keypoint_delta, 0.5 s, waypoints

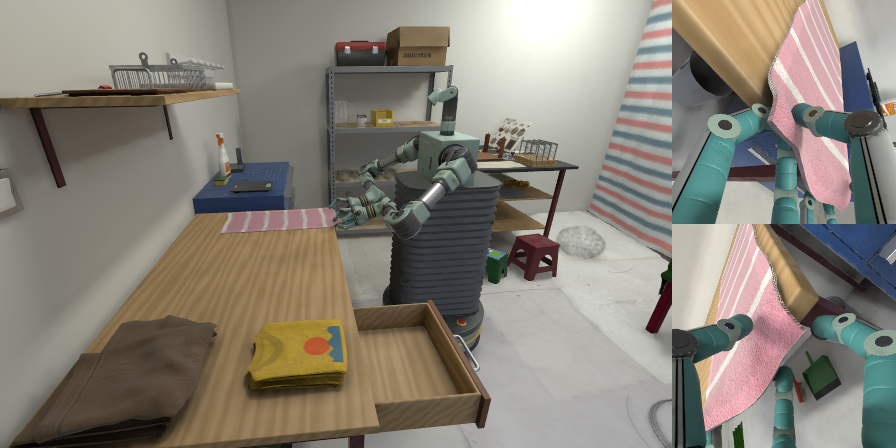R -22 613 1572, -93 31 -19, 31 95 6, 58, tips 0 -38 146, 31 18 146, -31 18 146. L -6 591 1393, -95 31 1, -31 -95 1, 1, tips 0 16 144, 5 -1 142, -4 0 140. Base. Camera 1379, 0 39 92, 100 1 0

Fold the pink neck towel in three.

R499495500507520502494481499t500510499i489494499m511494499 L500500500497491500503509500t500481489i479510483m519508486 B500500500
